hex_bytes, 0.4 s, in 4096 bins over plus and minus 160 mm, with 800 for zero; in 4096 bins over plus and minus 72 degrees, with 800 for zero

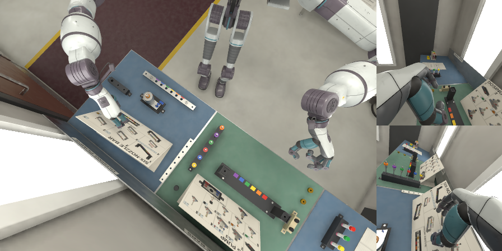R -325 893 226, 2 100 0, 39 -1 -92, 59, tips 21 19 153, 34 98 155, 9 98 155. L 435 799 1, -37 77 -53, -82 0 57, 25, tips 24 -27 133, 25 -89 136, 9 -55 93. Base. Camera 2014, -1 98 18, 100 1 0

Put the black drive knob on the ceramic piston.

8008008008008008007417FE76480C7C58AF80D7ED70D758800800800800800800CB7800800800800800800800800800800800800
